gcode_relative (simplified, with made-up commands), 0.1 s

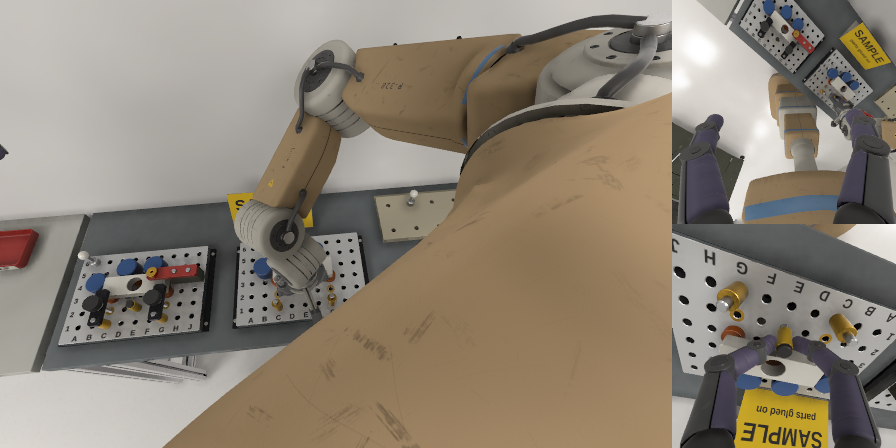R 256 -170 64, 14 -8 -99, 47 88 0, 12, tips 0 -14 146, 0 15 146. L 402 77 527, 0 0 -100, 0 -100 0, 126, tips 0 75 146, 0 -74 147. Base. Head -49 60. Camera 59 -51 722, 33 -37 -87, -75 -66 0

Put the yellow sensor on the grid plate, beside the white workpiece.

T1 G91 G1 X0.3 Y0.0 Z-3.1 A0.0 B0.0 C0.0 S0.0
